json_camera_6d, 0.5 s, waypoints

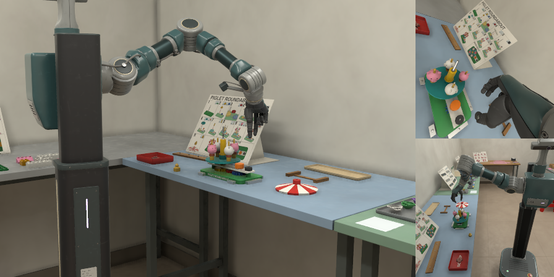R 156 -20 1823, -1 99 16, 25 -15 96, 44, tips 15 17 125, 24 76 126, 7 77 125, -10 40 66, -21 39 59. Base. Camera 424, 0 -99 -15
{"arm": {"position": [0.156, -0.020, 1.823], "rotation": [-0.969, -0.052, 0.241, 0.246, -0.154, 0.957], "gripper": 0.044, "thumb": [0.015, 0.017, 0.125], "index": [0.024, 0.076, 0.126], "middle": [0.007, 0.077, 0.125], "ring": [-0.010, 0.040, 0.066], "little": [-0.021, 0.039, 0.059]}, "base": [0.000, 0.000, 0.000]}

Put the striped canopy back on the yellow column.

{"arm": {"position": [0.246, 0.059, 1.741], "rotation": [-0.657, -0.113, 0.746, 0.754, -0.103, 0.649], "gripper": 0.044, "thumb": [0.014, 0.017, 0.124], "index": [0.024, 0.077, 0.125], "middle": [0.007, 0.077, 0.125], "ring": [-0.010, 0.040, 0.066], "little": [-0.021, 0.040, 0.059]}, "base": [0.000, 0.000, 0.000]}
